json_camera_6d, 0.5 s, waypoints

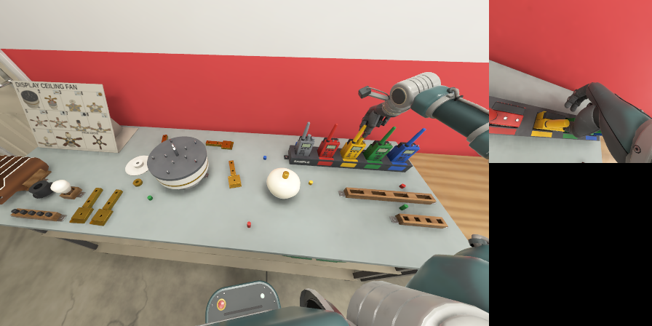R 469 -123 636, 0 71 71, 40 -65 65, 24, tips 14 27 125, 24 66 126, 6 66 125, -10 41 66, -21 40 59. Base. Head -9 50. Camera 1378, 0 -64 -77
{"arm": {"position": [0.469, -0.123, 0.636], "rotation": [-0.916, -0.285, 0.283, 0.401, -0.647, 0.649], "gripper": 0.024, "thumb": [0.014, 0.027, 0.125], "index": [0.024, 0.066, 0.126], "middle": [0.006, 0.066, 0.125], "ring": [-0.010, 0.041, 0.066], "little": [-0.021, 0.040, 0.059]}, "base": [0.000, 0.000, 0.000], "head": [-0.161, 0.874]}

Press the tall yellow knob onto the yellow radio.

{"arm": {"position": [0.471, -0.108, 0.650], "rotation": [-0.915, -0.285, 0.285, 0.402, -0.647, 0.648], "gripper": 0.024, "thumb": [0.016, 0.027, 0.125], "index": [0.024, 0.066, 0.126], "middle": [0.006, 0.066, 0.125], "ring": [-0.010, 0.040, 0.066], "little": [-0.021, 0.039, 0.060]}, "base": [0.000, 0.000, 0.000], "head": [-0.160, 0.874]}
